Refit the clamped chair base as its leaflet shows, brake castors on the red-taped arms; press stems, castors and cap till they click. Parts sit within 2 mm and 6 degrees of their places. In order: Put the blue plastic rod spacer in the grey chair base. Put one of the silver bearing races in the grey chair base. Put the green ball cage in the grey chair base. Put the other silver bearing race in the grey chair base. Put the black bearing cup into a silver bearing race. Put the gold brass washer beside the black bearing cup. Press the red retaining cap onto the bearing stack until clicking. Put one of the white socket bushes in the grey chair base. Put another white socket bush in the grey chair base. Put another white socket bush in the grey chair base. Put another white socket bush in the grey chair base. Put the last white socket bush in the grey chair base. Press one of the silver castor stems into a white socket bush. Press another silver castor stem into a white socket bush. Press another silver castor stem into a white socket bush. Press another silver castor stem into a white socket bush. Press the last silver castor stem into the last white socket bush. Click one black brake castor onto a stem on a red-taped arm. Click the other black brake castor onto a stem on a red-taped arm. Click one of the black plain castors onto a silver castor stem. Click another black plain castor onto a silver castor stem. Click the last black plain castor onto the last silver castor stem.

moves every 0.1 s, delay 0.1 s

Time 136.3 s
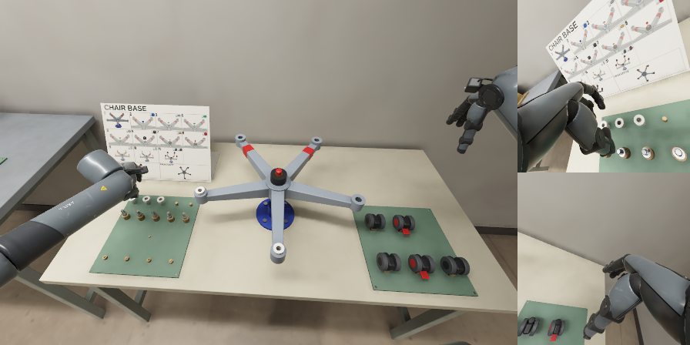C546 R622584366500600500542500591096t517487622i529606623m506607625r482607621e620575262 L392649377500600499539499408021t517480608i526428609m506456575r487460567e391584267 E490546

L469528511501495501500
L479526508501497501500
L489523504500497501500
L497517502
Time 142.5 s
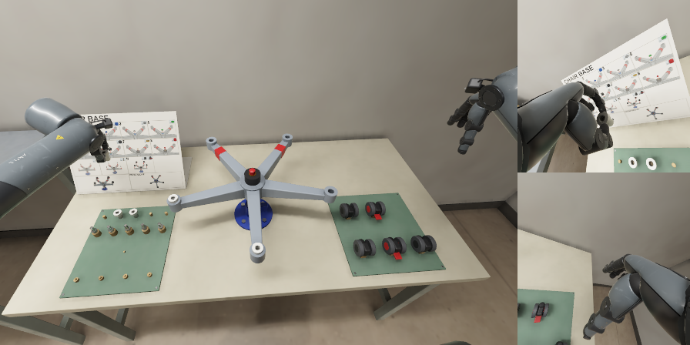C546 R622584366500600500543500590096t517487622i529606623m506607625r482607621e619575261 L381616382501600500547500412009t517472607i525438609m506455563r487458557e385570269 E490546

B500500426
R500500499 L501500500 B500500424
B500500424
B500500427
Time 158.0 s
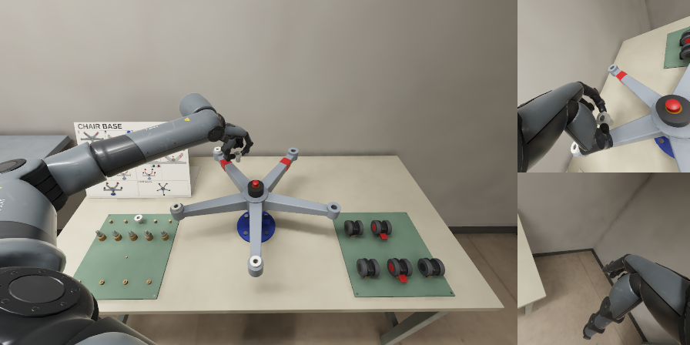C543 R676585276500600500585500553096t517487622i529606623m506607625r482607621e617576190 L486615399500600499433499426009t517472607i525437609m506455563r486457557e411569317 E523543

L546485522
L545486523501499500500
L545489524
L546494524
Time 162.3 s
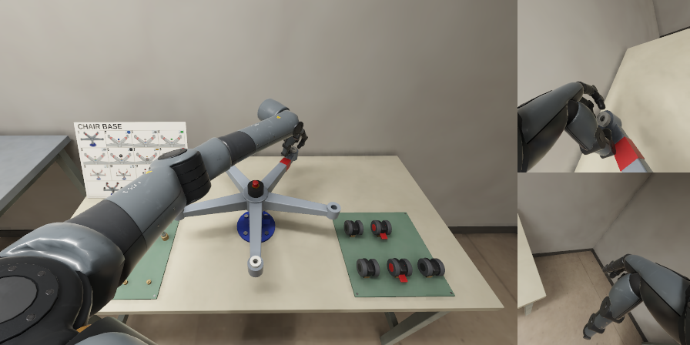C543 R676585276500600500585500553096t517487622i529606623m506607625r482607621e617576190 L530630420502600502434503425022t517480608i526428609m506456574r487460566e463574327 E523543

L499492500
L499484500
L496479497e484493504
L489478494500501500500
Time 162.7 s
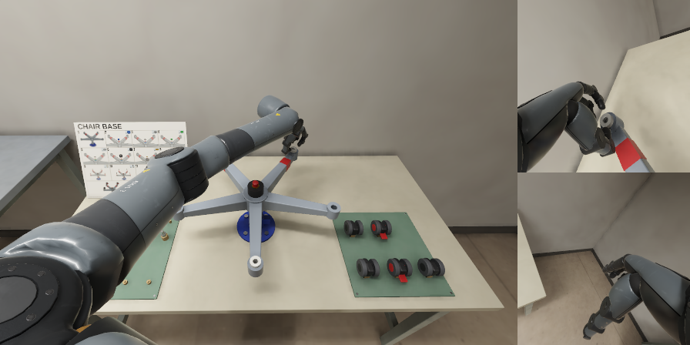C543 R676585276500600500585500553096t517487622i529606623m506607625r482607621e617576190 L529625420502600502434503425021t517479607i526428609m506456575r487460567e459572328 E523543

L477484487500502500500
L466489481499502500500
L457496477499504500500
L453501474499506500500
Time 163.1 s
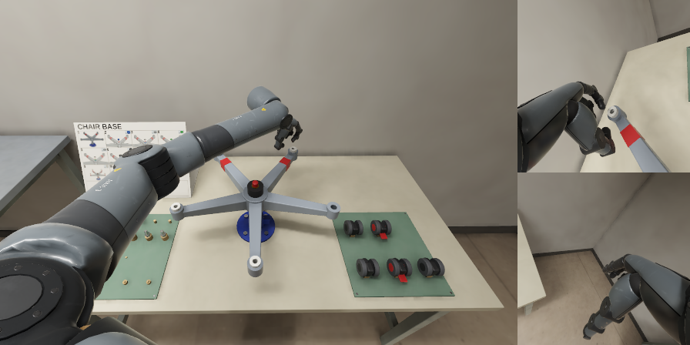C543 R676585276500600500585500553096t517487622i529606623m506607625r482607621e617576190 L518619413502600502432503427021t517479607i526428609m506456575r487460567e438573327 E523543

L452506473499506500500
L452507473499506500500
L452509474499505500500e451491478
L451510474498504500500e454487476
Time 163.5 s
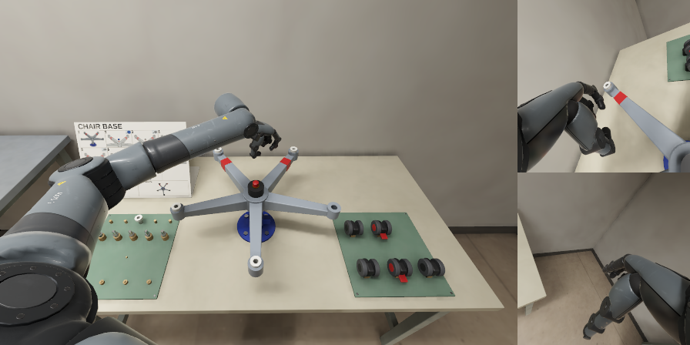C543 R676585276500600500585500553096t517487622i529606623m506607625r482607621e617576190 L498621402502600503426503433021t517479607i526428609m506456575r487460567e415573318 E523543

L450510476498504500500e459487474
L449510478499505500500
L448510479499505501500
L448510480499504501500
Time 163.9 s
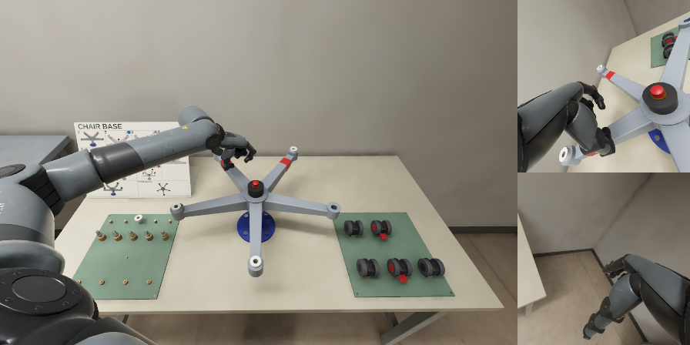C543 R676585276500600500585500553096t517487622i529606623m506607625r482607621e617576190 L476625392502600502422502438021t517479607i526428609m506456575r487460567e398566306 E523543

L447510483499504500500
L446510485499504500500
L446510487499504500500
L446510488499504500500
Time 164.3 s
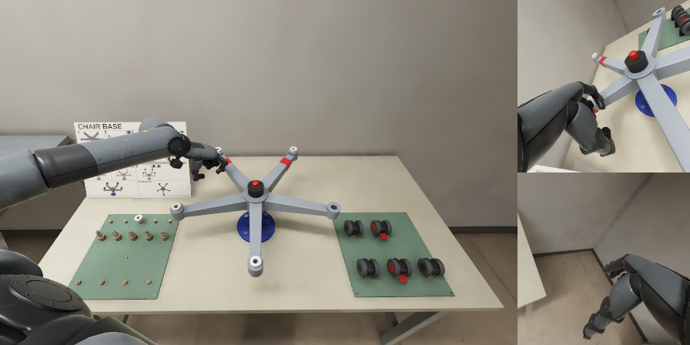C543 R676585276500600500585500553096t517487622i529606623m506607625r482607621e617576190 L454629384501600501418502443021t517479607i526428609m506456575r487460567e389556296 E523543

L446509490499504501500
L446509491500504501500
L445510493499504500500
L446512494499504500500e497501494
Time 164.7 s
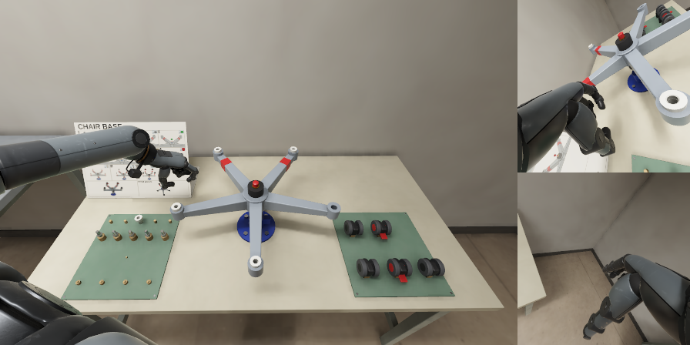C543 R676585276500600500585500553096t517487622i529606623m506607625r482607621e617576190 L430633380501600501415501448021t517479607i526428609m506456575r487460567e385551290 E523543

L447515494499505501500e498508496
L448518494499505501500
L451525494499505501500
L455530496500505501500
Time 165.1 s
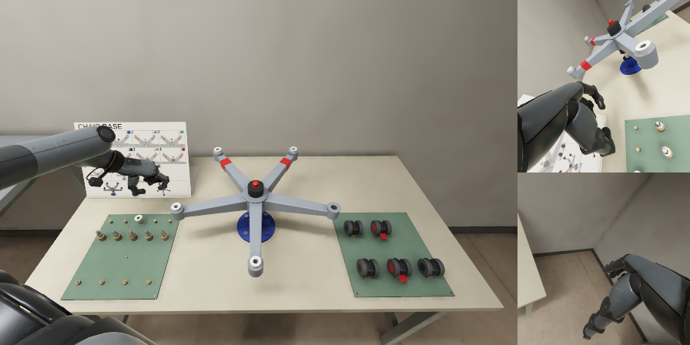C543 R676585276500600500585500553096t517487622i529606623m506607625r482607621e617576190 L407640377501600500411501454021t517479607i526428609m506456575r487460567e385558288 E523543

L463538496500505501500
L471542497500504501500
L483540498499503501500
L492534499499502501500
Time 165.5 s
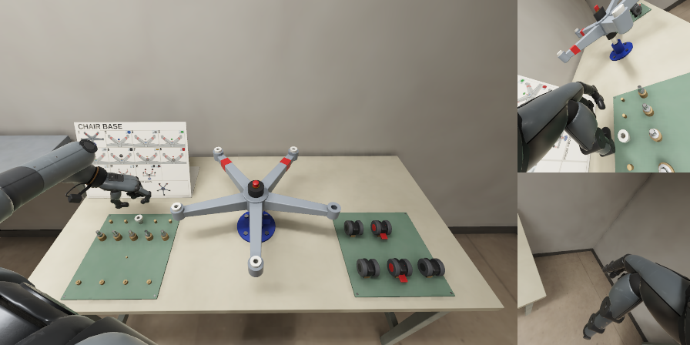C543 R676585276500600500585500553096t517487622i529606623m506607625r482607621e617576190 L392657375501600500408501460021t517479607i526428609m506456575r487460567e391574293 E523543

L497525500
L499515500500501501500
L500507500
L500502500
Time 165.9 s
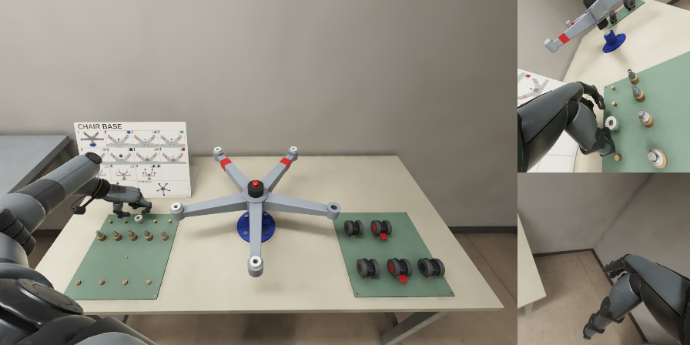C543 R676585276500600500585500553096t517487622i529606623m506607625r482607621e617576190 L391666375501600500407500462021t517479607i526428609m506456575r487460567e395580296 E523543

hold
L500500500
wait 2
L501507500
L501513500501500500500
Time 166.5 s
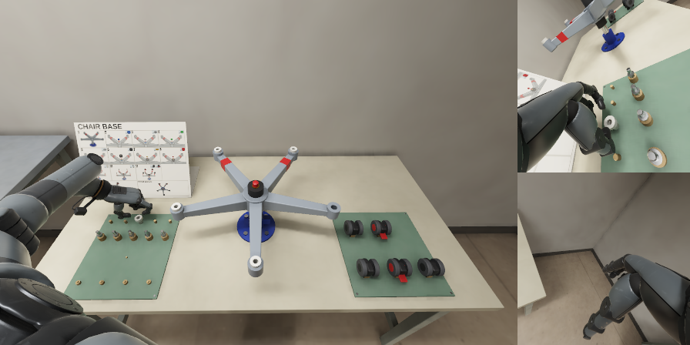C543 R676585276500600500585500553096t517487622i529606623m506607625r482607621e617576190 L391667375500600500407500462021t517479607i526428609m506456575r487460567e396581297 E523543

L500514500
L499511501
L500506500
hold
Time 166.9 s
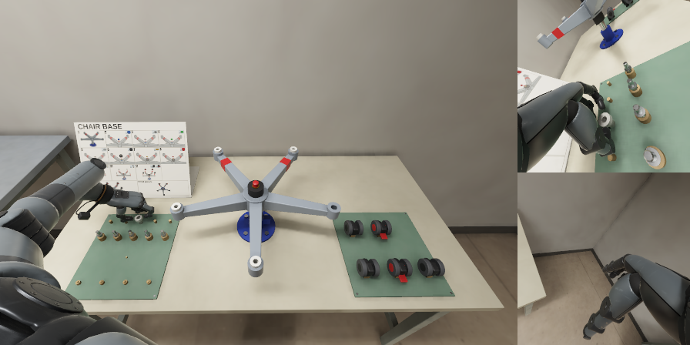C543 R676585276500600500585500553096t517487622i529606623m506607625r482607621e617576190 L391672375500600501407501462021t517479607i526428609m506456575r487460567e399584299 E523543

hold
hold
Lt500498500i500503500
Lt500496500i500505500
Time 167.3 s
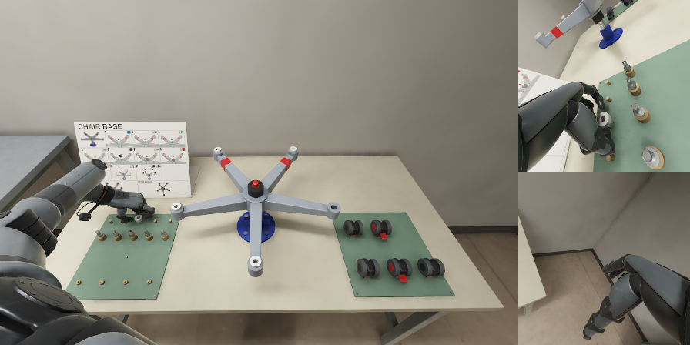C543 R676585276500600500585500553096t517487622i529606623m506607625r482607621e617576190 L391672375500600501407500462021t517479607i526428609m506456575r487460567e399583299 E523543

Lt500496500
L500500500t500496500i500505500
Li500505500
Li500505500
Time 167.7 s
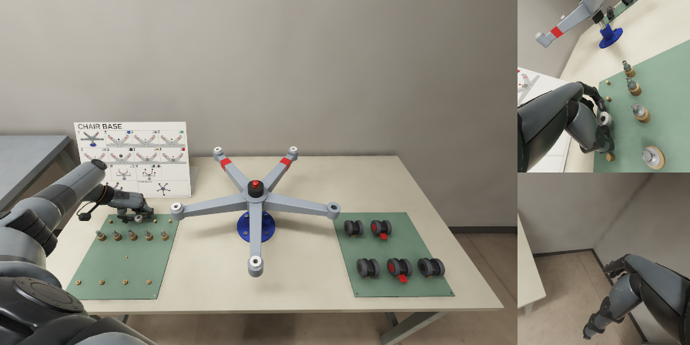C543 R676585276500600500585500553096t517487622i529606623m506607625r482607621e617576190 L391672375500600501407500462013t517475607i526435609m506456575r487460567e399583299 E523543

Lt500498500i500505500
Lt500501500i500501499
Lt500498499i500502498m500500499r500500499
Lt501496498i500504497m500500497r500500497
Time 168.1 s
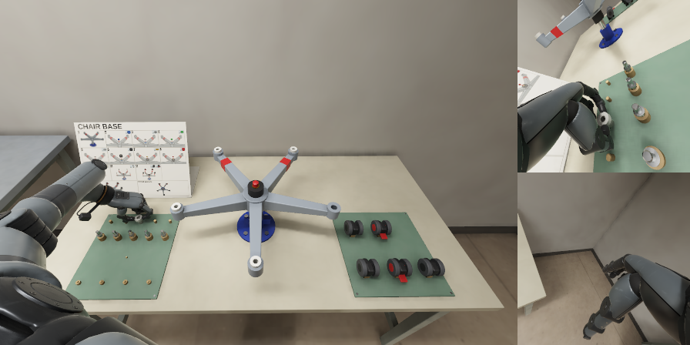C543 R676585276500600500585500553096t517487622i529606623m506607625r482607621e617576190 L391672375500600501407500462012t517475608i525437609m506456575r487460566e399583299 E523543

Lt501495498
Lt501495498i500506498m500500497r500500497
L500498500m500500497r500500497
L500493500m500500497
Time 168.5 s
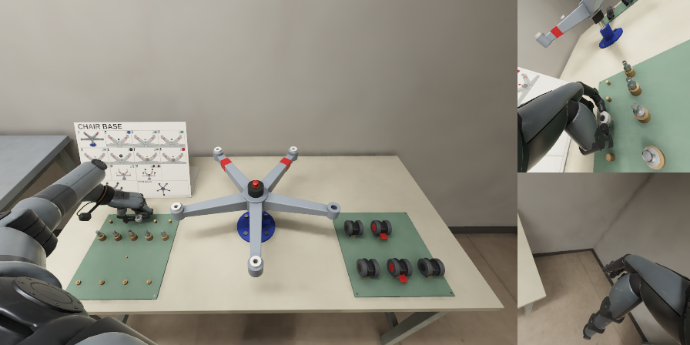C543 R676585276500600500585500553096t517487622i529606623m506607625r482607621e617576190 L391672375500600501407500462009t517472607i525437608m506456571r487459563e399583299 E523543

L500486500t501496499m500500497r500500497
L500478500m500500497r500500497e485483491
L502470500500499500500
L507462499m500500497r500499497
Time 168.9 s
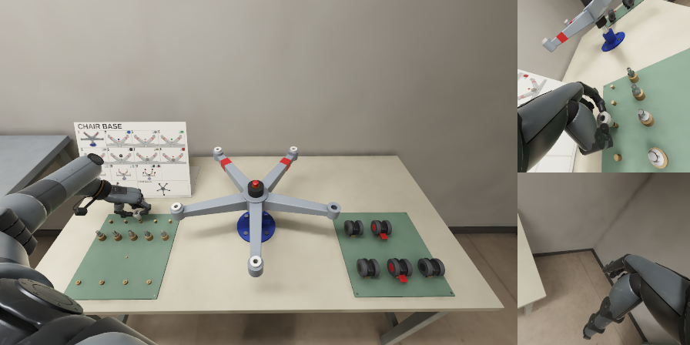C543 R676585276500600500585500553096t517487622i529606623m506607625r482607621e617576190 L391663375500600501408500462009t517472607i525437609m506456567r487459559e392576294 E523543

L513455498
L520453497500499499500
L527455496m500499498r500499499e487456488
L534459495
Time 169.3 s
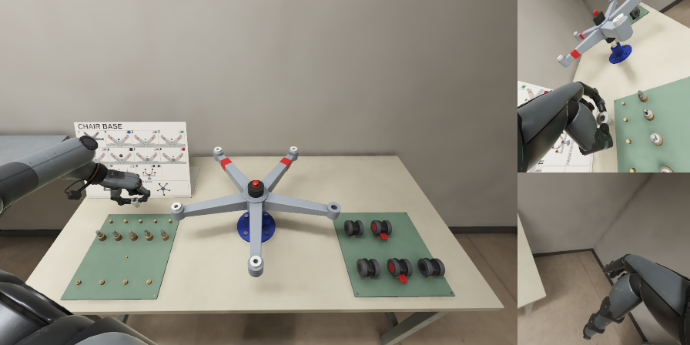C543 R676585276500600500585500553096t517487622i529606623m506607625r482607621e617576190 L400643374500600501408500461009t517472607i525437609m506456565r487458557e385560288 E523543

L539463495
L543469495500499499500
L545473495
L548477494
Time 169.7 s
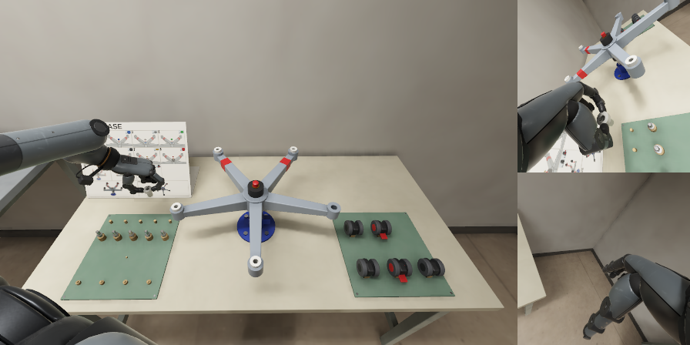C543 R676585276500600500585500553096t517487622i529606623m506607625r482607621e617576190 L418630372500600501408500460010t517472607i525437609m506455564r486458557e385543287 E523543

L550480494500499500500
L551483494
L551485494500499499500
L551488494
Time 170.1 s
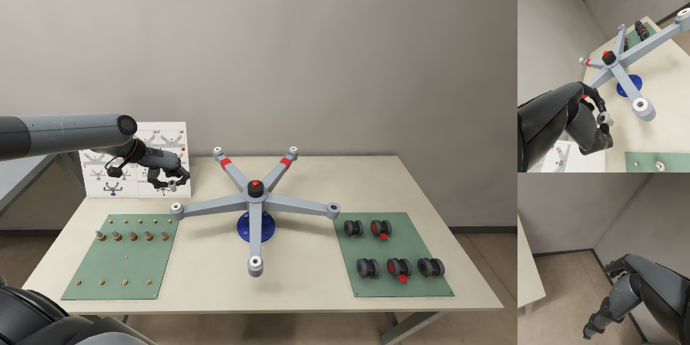C543 R676585276500600500585500553096t517487622i529606623m506607625r482607621e617576190 L440622369499600500409500459010t517472607i525437609m506455564r486458557e387535288 E523543

L552491494500499499500
L553492494
L554493494500499499500
L555494494
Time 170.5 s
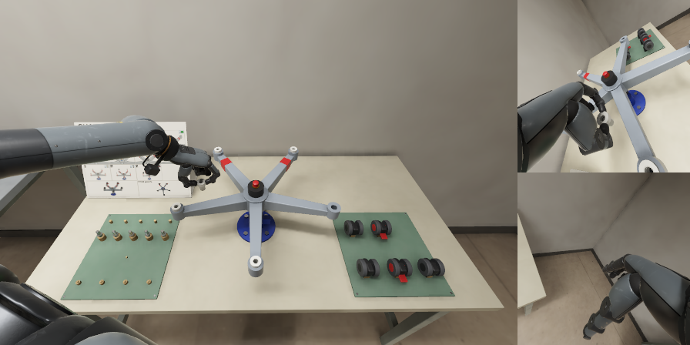C543 R676585276500600500585500553096t517487622i529606623m506607625r482607621e617576190 L463618366500600500410500457010t517472607i525437609m506455564r486458557e387546292 E523543

L555495494
L553495494501499500500
L553495493
L553495493500499499500
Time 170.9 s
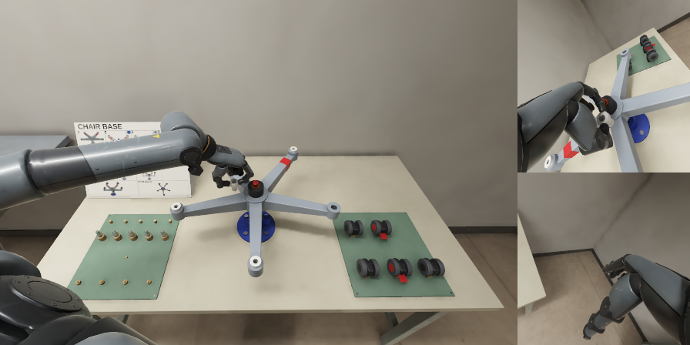C543 R676585276500600500585500553096t517487622i529606623m506607625r482607621e617576190 L487616363499600500410499456010t517472607i525437609m506455564r486458557e393562301 E523543

L553496493500499499500
L553497493
L554497493501499500500
L553497493501498500500
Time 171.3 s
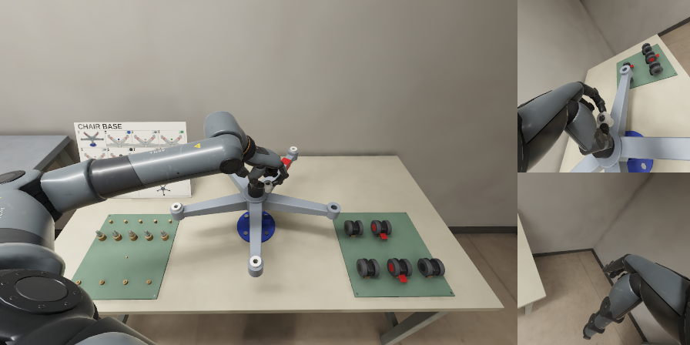C543 R676585276500600500585500553096t517487622i529606623m506607625r482607621e617576190 L510615361500600500411500455010t517472607i525437609m506455564r486458557e408574312 E523543

L553498493
L553499493500499499500
L553501493
L552503493
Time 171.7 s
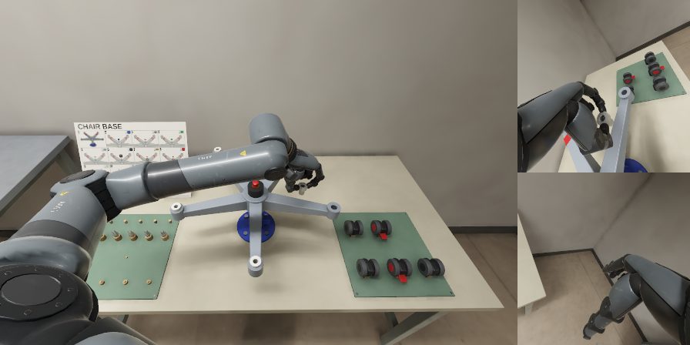C543 R676585276500600500585500553096t517487622i529606623m506607625r482607621e617576190 L533615358500600500412500453010t517472607i525437609m506455564r486458557e427581321 E523543

L549506493e543505511
L539510495
L528512497
L514513498
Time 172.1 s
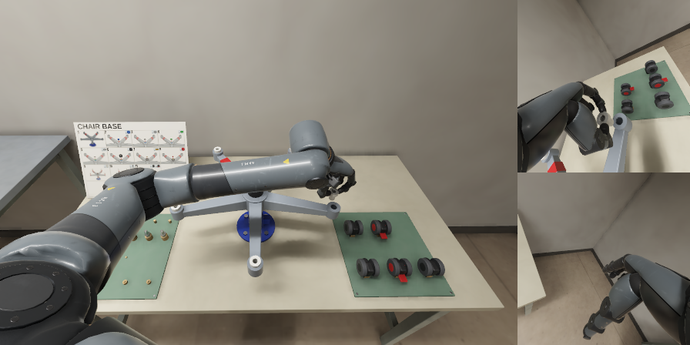C543 R676585276500600500585500553096t517487622i529606623m506607625r482607621e617576190 L551618356500600500412500453010t517472607i525437609m506455564r486458557e443583324 E523543

L504512499
L499507500
hold
hold
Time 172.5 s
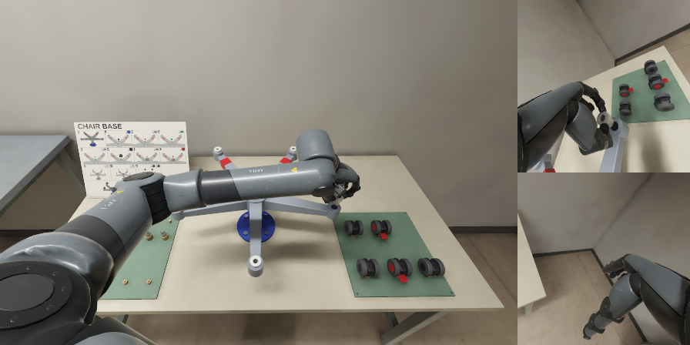C543 R676585276500600500585500553096t517487622i529606623m506607625r482607621e617576190 L552621355500600500412500453010t517472607i525437609m506455564r486458557e444585323 E523543

L500500500
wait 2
L498503499500499501500
L498506498
L499508499
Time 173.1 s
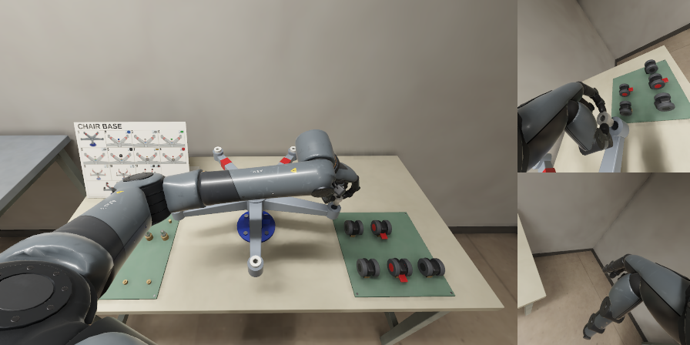C543 R676585276500600500585500553096t517487622i529606623m506607625r482607621e617576190 L552622355499600500412500452010t517472607i525437609m506455564r486458557e444585323 E523543

L499508500
L499509500
L500510499
L500511499
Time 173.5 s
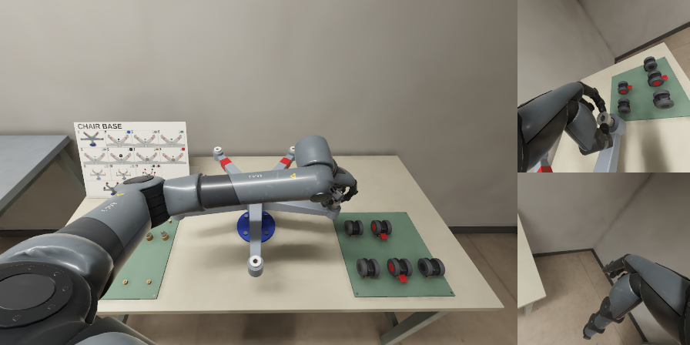C543 R676585276500600500585500553096t517487622i529606623m506607625r482607621e617576190 L552626355499600500412499452010t517472607i525437609m506455564r486458557e443587322 E523543

L500510500
L500506500
L500502500
hold
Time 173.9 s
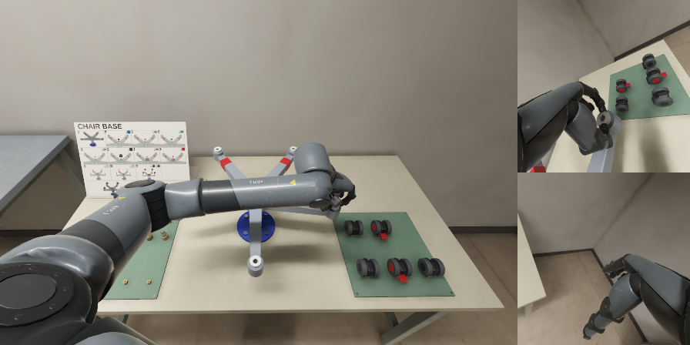C543 R676585276500600500585500553096t517487622i529606623m506607625r482607621e617576190 L552630355499600500412499452010t517472607i525437609m506455564r486458557e443588321 E523543

hold
Lt501498499i500503499
Lt500501500i500501500
Li500499500
Lt500502500i500498500
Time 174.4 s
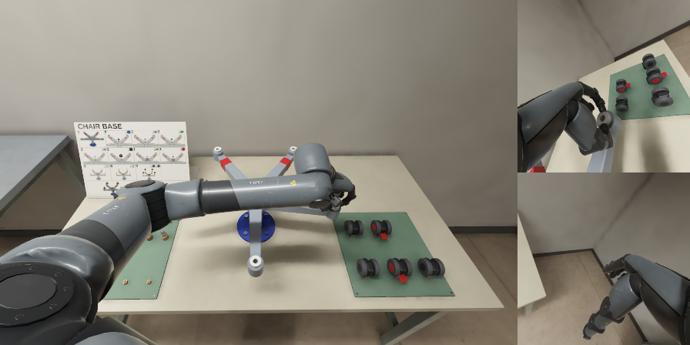C543 R676585276500600500585500553096t517487622i529606623m506607625r482607621e617576190 L552630355499600500412499452011t517473608i525436609m506455564r486458557e443588321 E523543

Lt500502500i500498500
Lt500503501i500497500
Lt500508501i501492500m500501504r500501504
Li501491500m500501507r500501505
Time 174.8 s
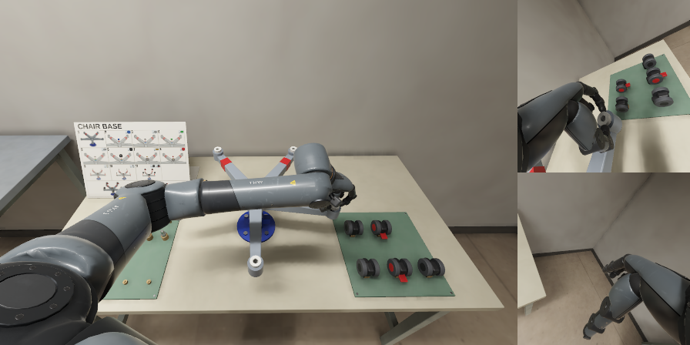C543 R676585276500600500585500553096t517487622i529606623m506607625r482607621e617576190 L552630355499600500412499452016t517476608i526432609m506455564r487458557e443588321 E523543

Lt500507500i500495500m500502508r500501505
Lt500502499m500500506r500501506
Lt500498499i500501500m500500504r500501505
L500499500m500499503
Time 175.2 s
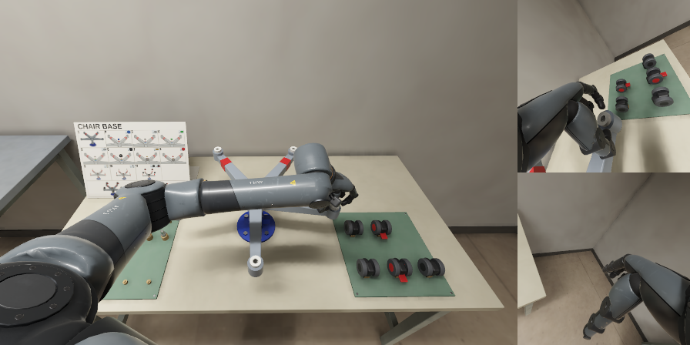C543 R676585276500600500585500553096t517487622i529606623m506607625r482607621e617576190 L552630355499600500412499452023t517482607i526427609m506457573r487460565e443588321 E523543

Lr500500502
hold
L500497500
L500492500
L500487500
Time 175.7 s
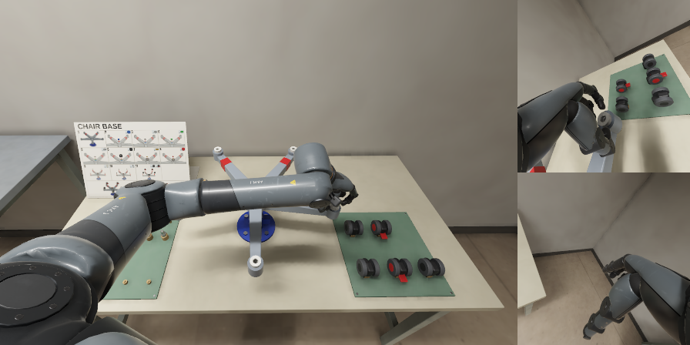C543 R676585276500600500585500553096t517487622i529606623m506607625r482607621e617576190 L552629355499600500412499452021t517480607i526428609m506456575r487460567e443587322 E523543

L500482500
L499481500
L499485500
L500490500
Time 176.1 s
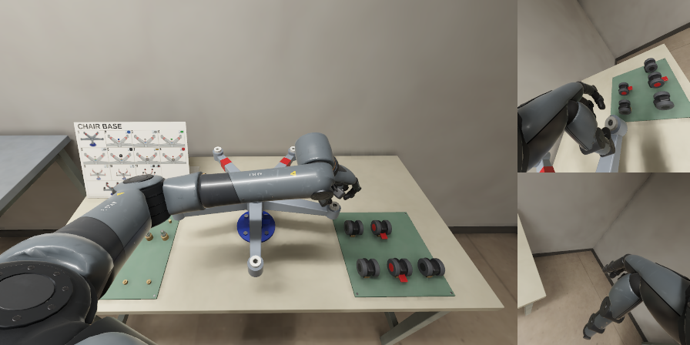C543 R676585276500600500585500553096t517487622i529606623m506607625r482607621e617576190 L552622355499600500412500452021t517480607i526428609m506456575r487460567e443585323 E523543

hold
hold
hold
Le502504498
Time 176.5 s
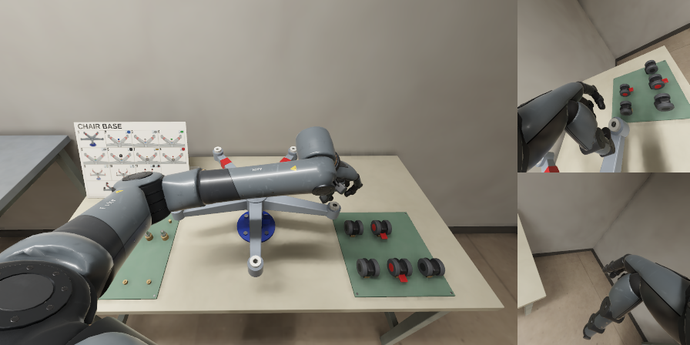C543 R676585276500600500585500553096t517487622i529606623m506607625r482607621e617576190 L552620355499600500412499452021t517480607i526428609m506456575r487460567e444584323 E523543

Le506515492
Le510524487
L500500500e512526485
L499495500t500496500i499505500e510518488
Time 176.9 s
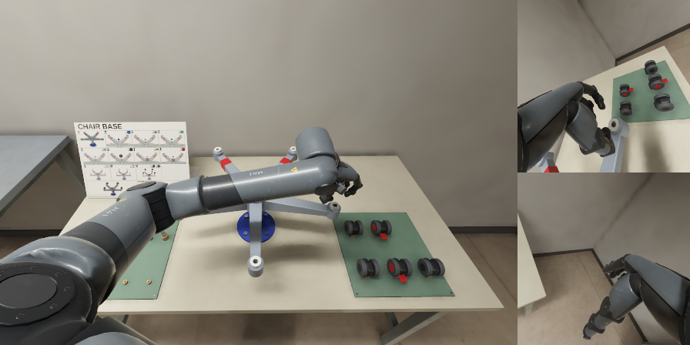C543 R676585276500600500585500553096t517487622i529606623m506607625r482607621e617576190 L552620355499600500412499452021t517480607i526428609m506456575r487460567e447593318 E523543

L498488500e505505496
L492480501i499505500e498496503
L482473503t500497500i499504500
L470474504
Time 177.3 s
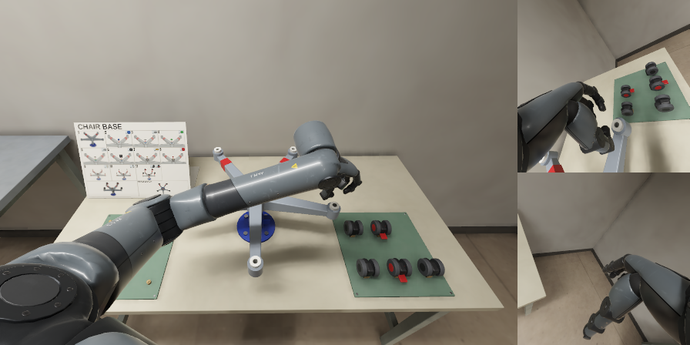C543 R676585276500600500585500553096t517487622i529606623m506607625r482607621e617576190 L549613355499600500412500452015t517476607i526433609m506456575r487460567e446593318 E523543

L457479506t500498500
L449487508500499500500t500502500
L445494509t501499500i500503499m500500499r500500499
L444500509499499501500t500499500i500499500m500500501r500501500
